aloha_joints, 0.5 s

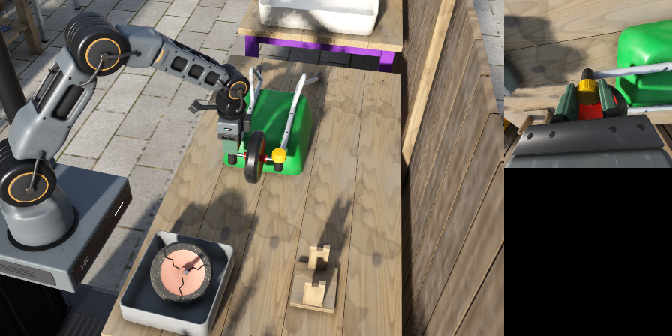R joints -45 34 95 0 52 40, 407 348 160, 1 0 -100, -10 100 0, 34. Torso joints 463. Camera 722 -634 1026, -19 71 -68, 96 27 1
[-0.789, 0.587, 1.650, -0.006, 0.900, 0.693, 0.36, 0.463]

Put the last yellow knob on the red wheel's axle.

[-0.787, 0.590, 1.653, 0.006, 0.899, 1.733, 0.25, 0.463]
